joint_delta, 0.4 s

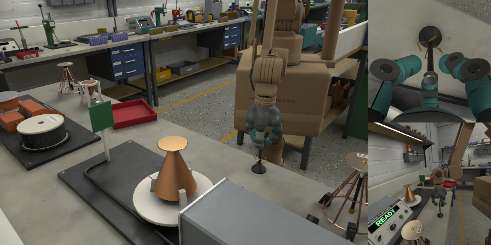R joints 7 50 160 0 90 -60, 519 -63 1053, 0 0 -100, 61 79 0, 25, tips 0 -22 120, 21 12 120, -20 11 121. Torso joints 357. Camera 1309 -83 1491, -86 -25 -44, -26 97 -4

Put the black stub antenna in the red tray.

R500505503500501500482t500509500i492495502m508496500
